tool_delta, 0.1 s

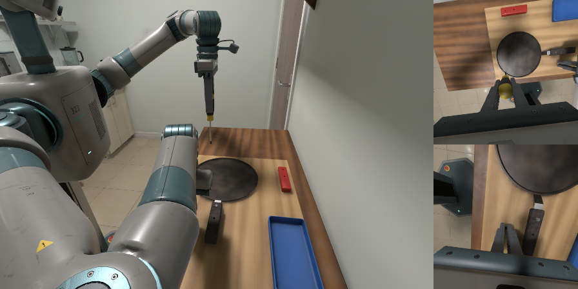R -86 468 398, 0 100 0, 99 0 -15, 8. L -30 240 704, 0 100 0, -12 0 -99, 29. Base. Camera 505, -1 49 87, 100 2 0

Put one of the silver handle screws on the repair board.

R500500502500500500493 L500500500500500500471 B500500500
